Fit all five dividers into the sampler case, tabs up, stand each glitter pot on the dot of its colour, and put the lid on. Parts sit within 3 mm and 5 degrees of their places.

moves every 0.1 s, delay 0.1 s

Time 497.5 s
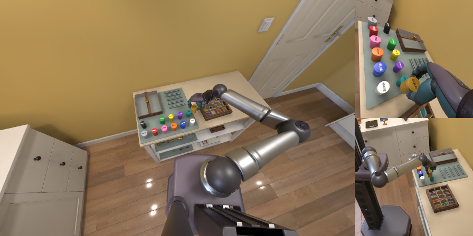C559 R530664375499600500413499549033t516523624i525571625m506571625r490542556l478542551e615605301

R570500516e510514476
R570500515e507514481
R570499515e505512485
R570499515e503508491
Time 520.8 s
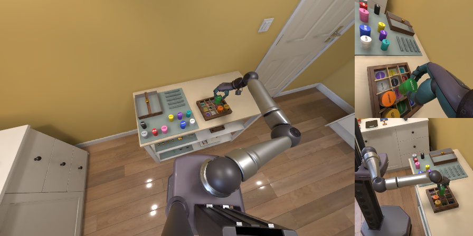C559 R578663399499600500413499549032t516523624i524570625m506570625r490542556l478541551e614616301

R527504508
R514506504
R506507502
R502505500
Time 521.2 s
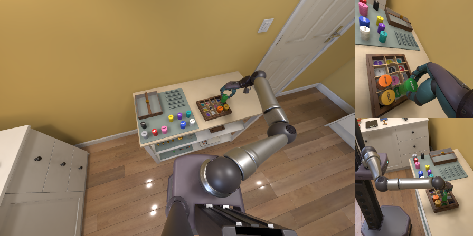C559 R589665402499600500413499549032t516523624i524570625m506570625r490542556l478541551e612617304

hold
R499501499
Rt503541483r500501500
hold
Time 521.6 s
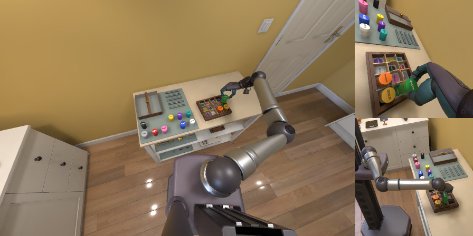C559 R590666402499600500413500549032t516523624i524570625m506570625r490542556l478541551e612618304

hold
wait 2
R498499499
hold
R498499499
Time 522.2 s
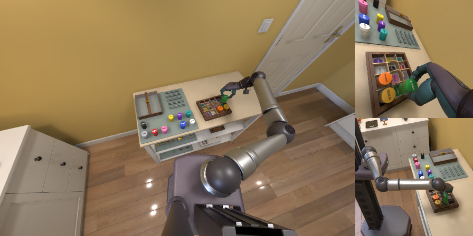C559 R590667403499600500413500549032t515523624i524570625m506570625r490543556l478541551e612618304

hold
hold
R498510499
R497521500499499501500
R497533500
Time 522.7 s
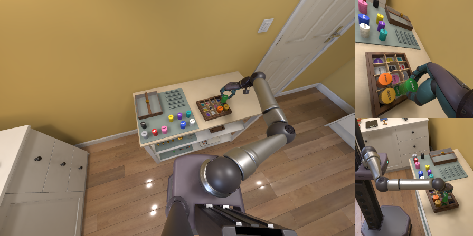C559 R590667403500600500413500549032t515523624i524570625m506570625r490543556l478541551e612618304

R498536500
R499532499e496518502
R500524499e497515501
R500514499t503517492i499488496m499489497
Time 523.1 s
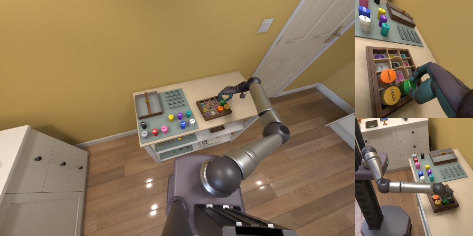C559 R589678403498600499412499548000t516548617i522556622m506557620r490543556l478541551e611623305

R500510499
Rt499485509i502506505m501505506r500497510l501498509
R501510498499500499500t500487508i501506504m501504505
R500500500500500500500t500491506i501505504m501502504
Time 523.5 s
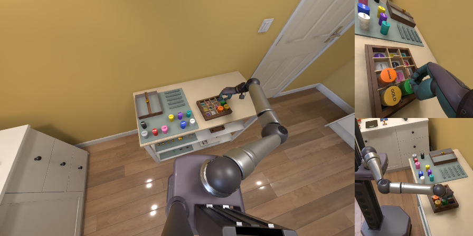C559 R589679404498600500412498548000t515548619i523553622m505553622r490542559l479540553e611624306

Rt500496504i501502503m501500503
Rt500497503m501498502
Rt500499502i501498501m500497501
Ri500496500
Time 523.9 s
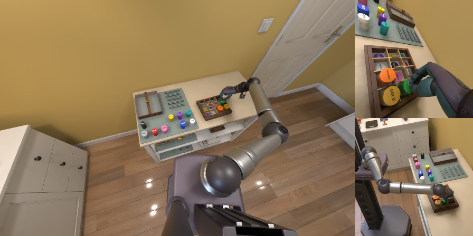C559 R589678404498600500412498548000t516545624i523555625m506553625r490540566l479539560e611623306

Rt499499500i500498500m500500499
R500503498t499490501i500507501m500509501
R500502498t499476501i501520501m500522501
R500501498t500473501i502527500m500524500
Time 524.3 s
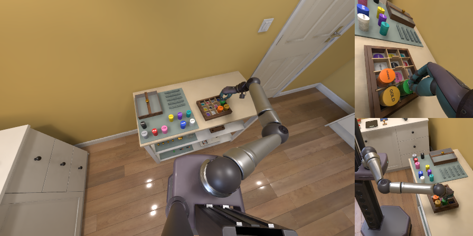C559 R589678404498600500412498548000t516544624i524554626m506554625r490540566l479539560e611623306

R500500498t500471499i500522499m500522499
R499500497500500499500t499477498i499511498m500511499
Rt500484498m500504500
R499497497500500499500t500498500i499501500
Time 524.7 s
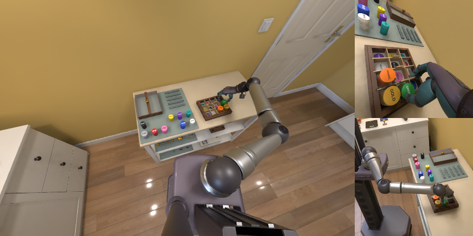C559 R589678403498600500412498548053t515512624i524580625m506581625r490540566l479539560e611623305

R499497498t500505501
R499497498500500499500
Ri500499500
R499498498
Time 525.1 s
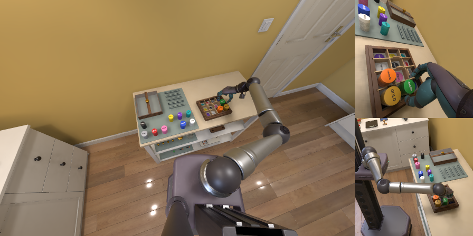C559 R589677403499600499412499548055t515511624i523581625m506581625r490540566l479539560e611623305

Rt500501500
hold
hold
R499498499500500499500
hold
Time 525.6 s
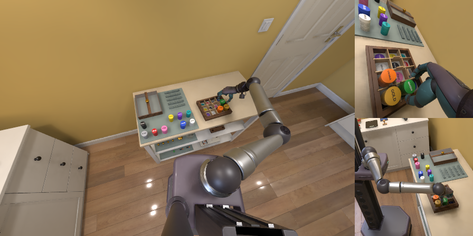C559 R589677403499600500412500548053t515513624i523581625m506581625r490540566l479539560e611622305

R499498498
hold
hold
R499499499
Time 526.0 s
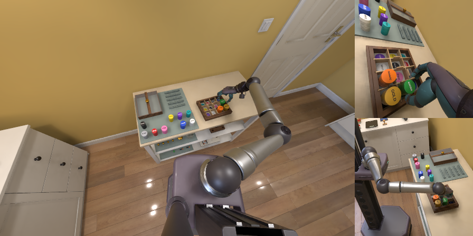C559 R589677402500600499412500548053t515513624i523581625m506581625r490540566l479539560e611622304

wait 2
R499504499
R500508499501500500500t500505500i500495500m500495500
R500512499
R500512499t500505500i500495500m500495500
Rt500504500i500496500m500495500
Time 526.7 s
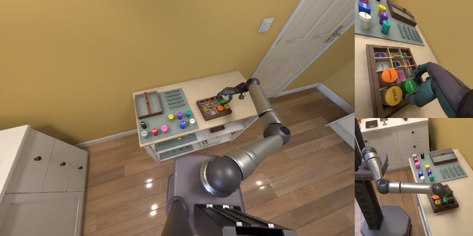C559 R589679402500600500412500548046t515516624i523577625m506578625r490540566l479539560e611623304

R499504499t500503500i500496500m500495500
Rt500503500i500496500m500495500
Rt500504500i500496500m500499500
Rt500499500i500499500
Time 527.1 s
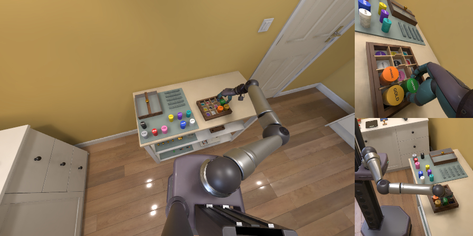C559 R589681402500600500412500548037t515520624i524572625m506573626r490540566l479539560e611624304

Rt500505499i500498500m500497499r500500499l500500499
Rt501512498i499495499m500493498r500500497l500500497
hold
Rt501512498i499494499m500493498r500500497l501500497
Rr500500497
Rt501512498m500493498r500500497l501501498
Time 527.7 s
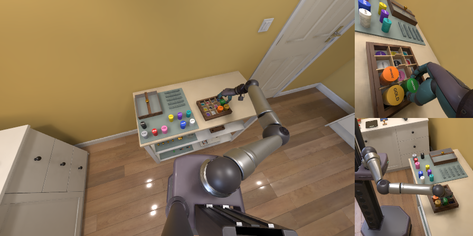C559 R589681402500600500412500548035t515521624i523571625m506572625r490540563l479539557e611624304

Rt501513498i500494499r500500497l500500498
Rm500493498r500500497l500500498
Rm500492498l500500498
Rt501514497i499493499r500501498l500501498
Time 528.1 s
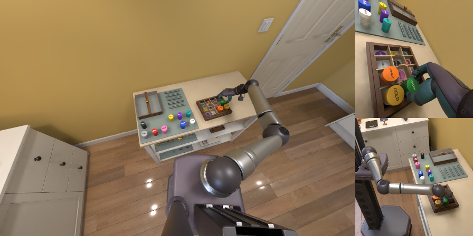C559 R589681402500600500412500548035t515521624i524571625m506571625r490540559l479540554e611624304

R500498499
R500497498t501515497l500501499
Ri499493498r500501499l500501499
R501498498
R501500498t501516496m499491497r499501499
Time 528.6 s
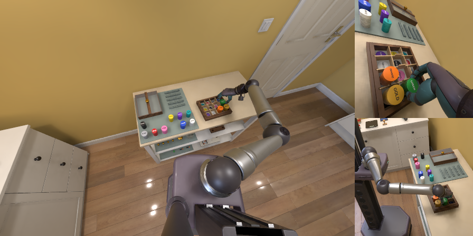C559 R589681402500600500412500548035t515521624i524571625m506571625r490541557l478541552e611624304

R500501499r499501499
R499501499i499492498r499502499
Rt501517496
hold
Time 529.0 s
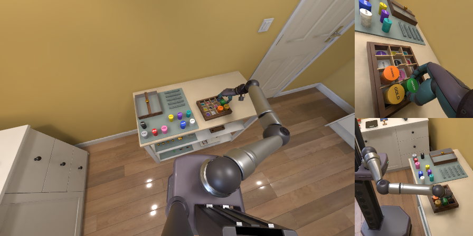C559 R589681402500600500412500548034t516521624i524571625m506571625r490542556l478542551e611624304

hold
Rt500509499i500496500m500496499
Rt500499500i500499500m500499500
Rt500498500i500502500m500502500
Rt500496500i500504500m500504500
Rt500495500i500506500m500507500r500499502l500499502
Ri500505500r501497503l500498504
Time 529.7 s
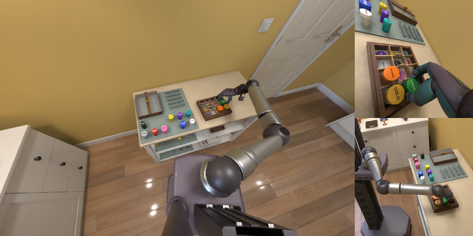C559 R589681402500600500412500548040t515518624i524573625m506573625r490543556l478542551e611624304

Rt500499500r500499505l500499503
Rr500499503l501499505
R499493499t499500500i500501500r500500502
R499481499m501500500r500500502l501499504e501494500
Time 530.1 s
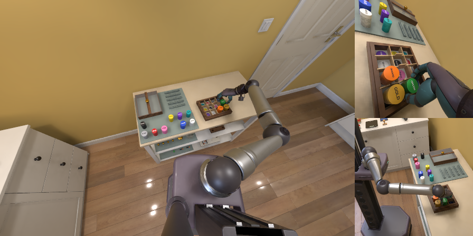C559 R589681402500600500412500548048t515515624i524578625m506579625r490541561l478540555e611624304

R492473493r500500502l500500502e505491494
R478472484r500500502e509491485
R462479473500501500500r500500502e513492477
R450488465r500500502e514494472
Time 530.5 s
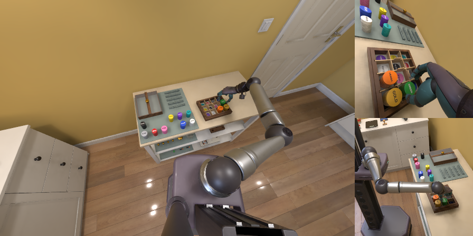C559 R587675400500600500412500548048t515515624i524578625m507579625r490541563l478539559e613622302

R444496460500501500500r500500502e513496472
R441499459500501500500e510498476
R441499459e508496480
R441499459e506496484
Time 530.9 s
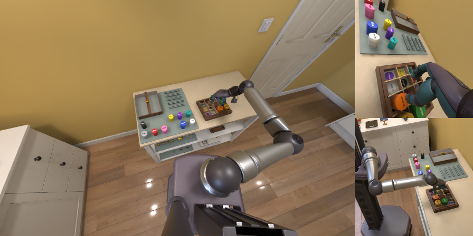C559 R569672389501600500413500549048t515515624i524578625m507579625r490541565l478539559e617620293

R441499459500501501500e505492488
R441499458e504492491
R441500458e502489497
R441500458499501500500e500490503
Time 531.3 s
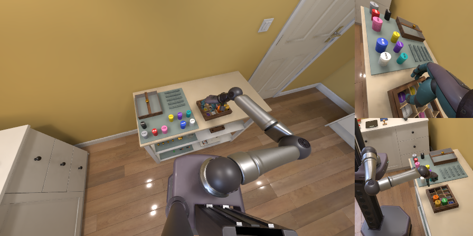C559 R550672375500600501414500550048t515515624i524578625m507579625r490541566l478539559e619617288

R444500461e498488509
R450500465e498491510
R462503473
R476508482500500501500
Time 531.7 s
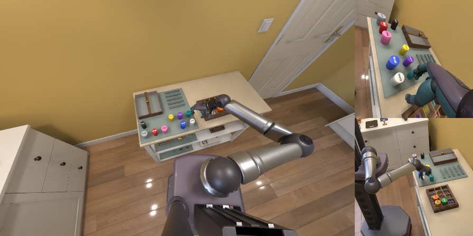C559 R531672363501600500414501551048t515515624i524578625m507579625r490541566l478539559e619613290

R488510491
R495509496
R498506498
R499504499
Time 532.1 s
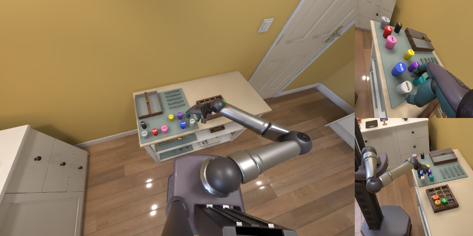C559 R525675358500600500414500551048t515515624i524578625m507579625r490541566l478539559e618614292

hold
hold
hold
R500508498
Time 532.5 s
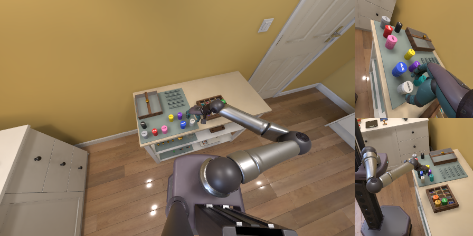C559 R525676358500600500414500551048t515515624i524578625m507579625r490541566l478539559e618614292

R501516497501500500500t500505500i500495500m500495500e500511497
R501522497
R500522498t500505500i500495500m500495500
R500515499t500504500i500495500m500495500
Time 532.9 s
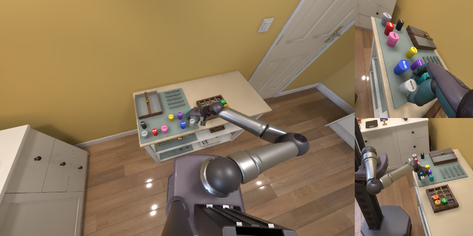C559 R525681358500600500414500551040t515519624i524574625m507574625r490541566l478539559e618617291

Rt500504500i500495500m500495500
Rt500504500i500495500m500495500
Rt500504500i500495500m500495500
Rt501507499i499497499m500497499
Rt502523493i498490497m499490496r500500498l501500498
